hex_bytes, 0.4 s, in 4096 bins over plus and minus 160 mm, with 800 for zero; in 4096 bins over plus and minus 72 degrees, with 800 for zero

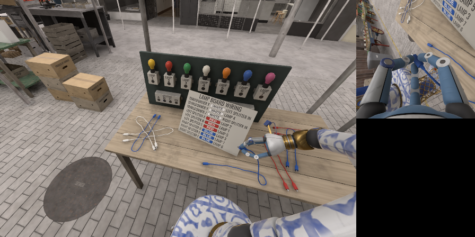R 303 541 339, -80 57 20, 55 82 -15, 12, tips 0 -12 145, 14 6 146, -14 5 146. Base. Head 14 46. Camera 774, 0 72 70, 100 0 0

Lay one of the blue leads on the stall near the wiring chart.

81191EB9D7C18027FCFFC800800800800800800800800800800800800800800
